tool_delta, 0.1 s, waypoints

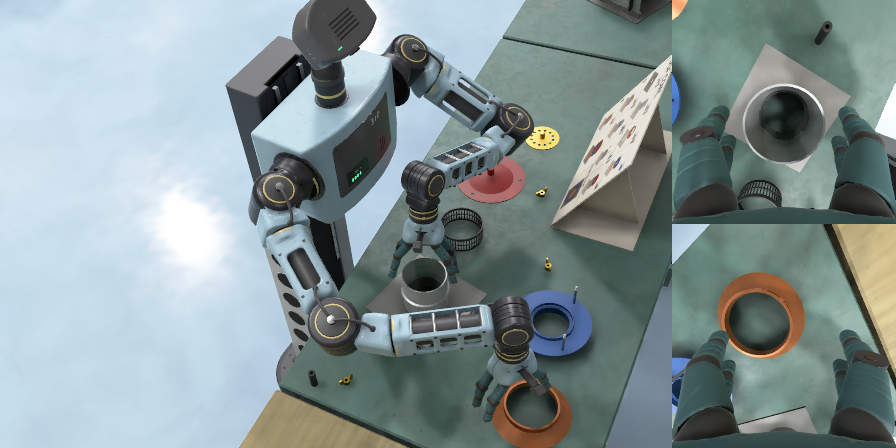R 158 1396 781, 2 100 -6, -89 -1 -45, 112, tips 19 -66 132, 19 66 131, -19 66 131, -19 -66 131. L 14 1378 1078, -6 96 -27, -98 1 22, 112, tips 19 65 131, 19 -65 131, -19 -65 131, -19 65 131. Base. Camera 2292, -9 74 66, 99 13 0

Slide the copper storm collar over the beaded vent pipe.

R505472510500502500500t500500499i500500500m500500500r500500500 L505497483500500500485t500489500i500511500m500510500r500490500 B500500500
